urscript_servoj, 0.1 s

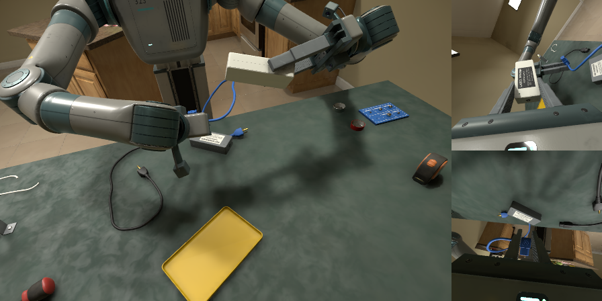R joints 78 10 -82 70 -53 103 75, 500 46 125, -75 19 -63, -19 -98 -8, 26. L joints 33 52 -13 108 -54 62 -100, 582 225 294, 22 -97 -12, -64 -5 -77, 58. Torso joints 715. Camera 1026 78 516, -73 6 -68, 17 98 -9
servoj([1.3665, 0.1715, -1.4266, 1.2282, -0.9310, 1.8032, 1.3102]) # right
rq_move(204) # right
servoj([0.5833, 0.9153, -0.2276, 1.8785, -0.9478, 1.0906, -1.7371]) # left
rq_move(140) # left
set_torso([0.715])

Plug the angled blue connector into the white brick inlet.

servoj([1.3266, 0.1702, -1.3987, 1.1665, -0.7747, 1.8297, 1.4131]) # right
rq_move(255) # right
servoj([0.6091, 0.8577, -0.2634, 1.9270, -0.9663, 1.1088, -1.7770]) # left
rq_move(160) # left
